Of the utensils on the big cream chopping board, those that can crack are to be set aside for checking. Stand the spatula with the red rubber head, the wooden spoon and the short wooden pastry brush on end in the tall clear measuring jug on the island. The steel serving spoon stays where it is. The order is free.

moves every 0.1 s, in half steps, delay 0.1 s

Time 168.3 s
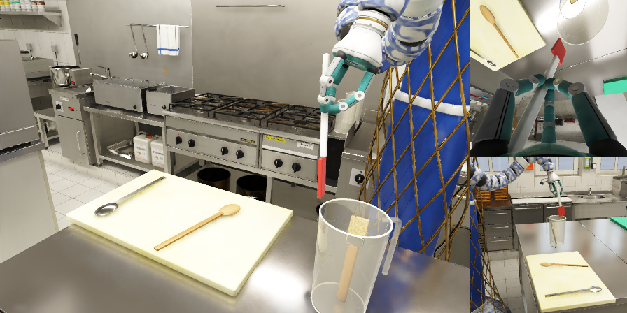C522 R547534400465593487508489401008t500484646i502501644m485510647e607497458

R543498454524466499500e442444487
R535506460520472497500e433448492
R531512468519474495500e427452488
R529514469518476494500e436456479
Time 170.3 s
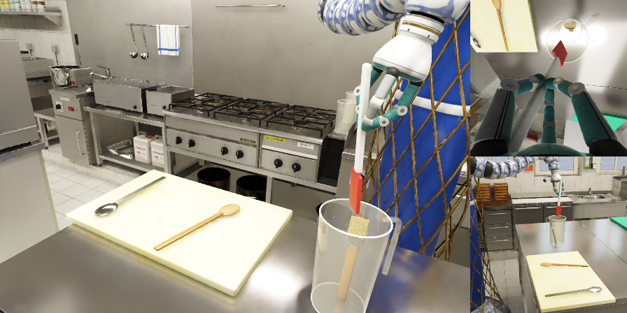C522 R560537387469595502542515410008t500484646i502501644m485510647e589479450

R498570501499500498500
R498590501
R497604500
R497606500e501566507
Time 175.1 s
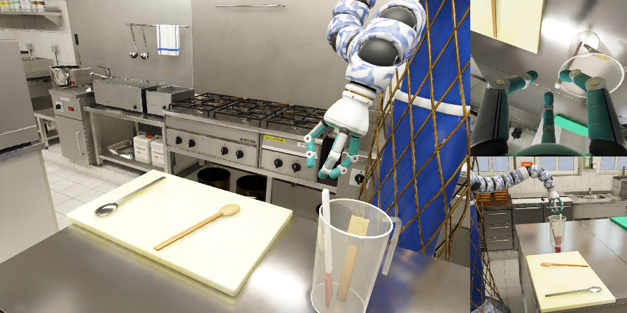C522 R546567403467594489570517431042t500471646i525514647m475514647e601508466

R445518566502466516500
R444524572502464516500
R440526573504462518500
R438532577505460519500
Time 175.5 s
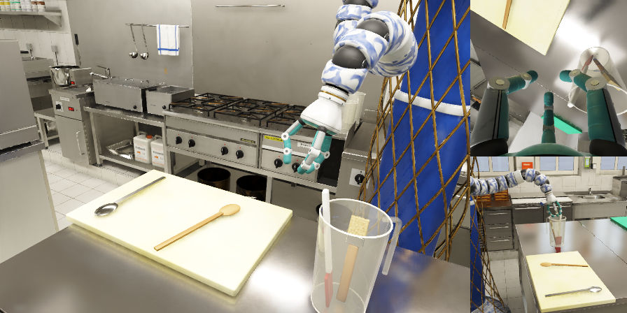C522 R536570414463591482582523447042t500471646i525515647m475515647e607513473

R431536577504458522500
R433544580504458522500e486618554
R431546577504458525500e477624559
R430548576504456528500
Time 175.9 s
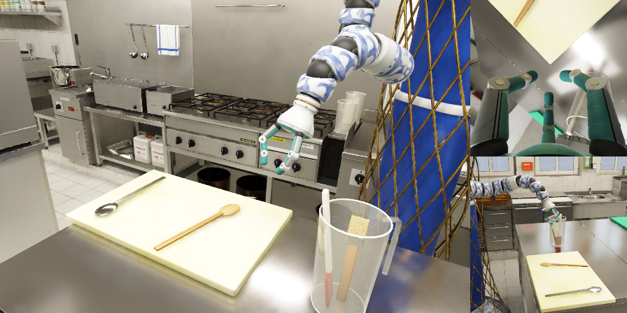C522 R525578427459588475589532467042t500471646i525515647m475515647e609521480

R422548576503452530500
R430558576505456529500
R436562571505460526500
R441568567507462528500
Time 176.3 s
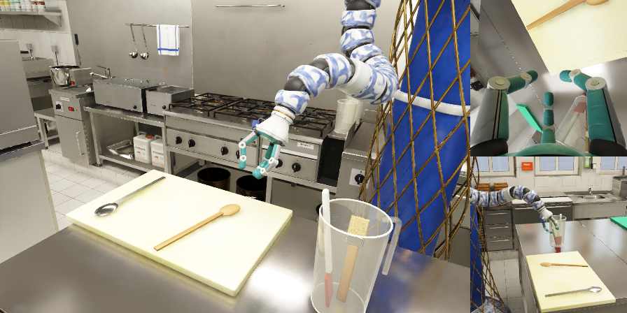C522 R511587440454581465588547493042t500471646i525515647m475515647e603539492

R447564559507466525500
R456558547506470523500e461584584
R467552539505474519500e454588594
R469550535505476519500e446588606
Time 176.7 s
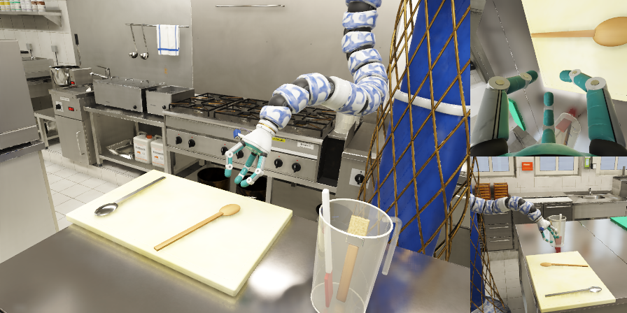C522 R502598450450576458580559512042t500471646i525515647m475515647e597553505

R468552533505476519500e441580613
R466556532504474522500e436570616
R466562532506472523500e436562619
R468566530505472526500e433550619
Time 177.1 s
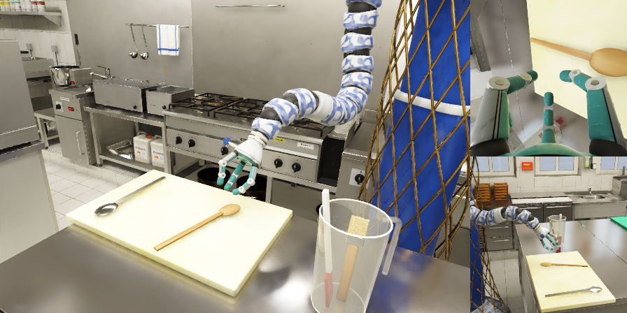C522 R496608455448571453569567526042t500471646i525515647m475515647e587568524

R468568527505472526500e431538616
R472568522507474525500e430524606
R475560517506476523500e434512587
R481550512505482519500e445502566
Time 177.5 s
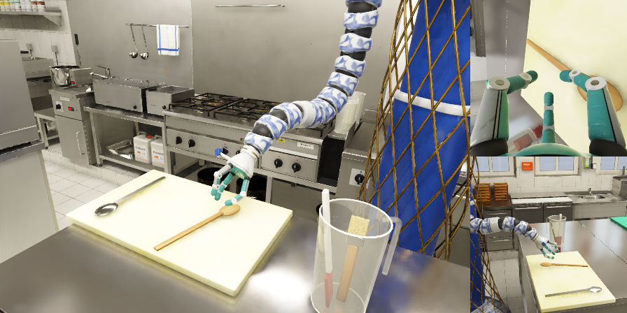C522 R490620460447566447553575539042t500471646i525515647m475515647e575575544

R485532507502486516500e459496545
R494516502e477496523
hold
hold
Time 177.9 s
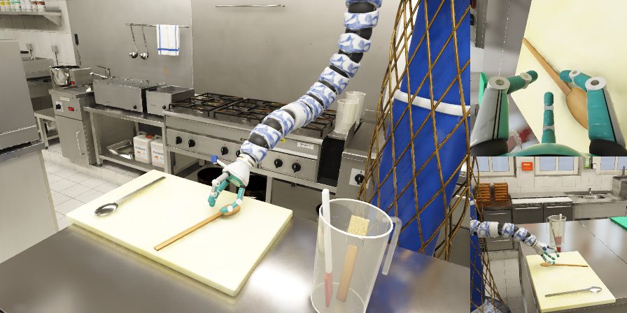C522 R487626462446562444543578544042t500471646i525515647m475515647e567575553

hold
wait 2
R502498496
R502500493
hold
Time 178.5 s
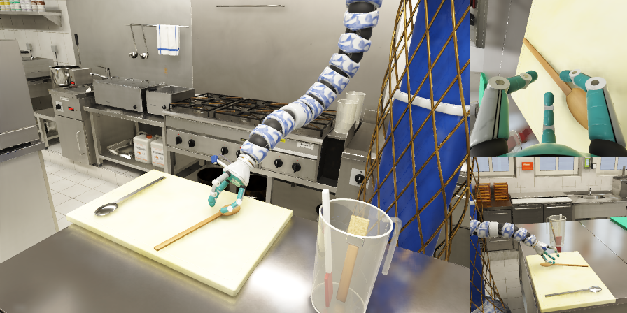C522 R487626461445562443543579544042t500471646i525515647m475515647e566575553

hold
hold
R503510498
R502520496e492502499
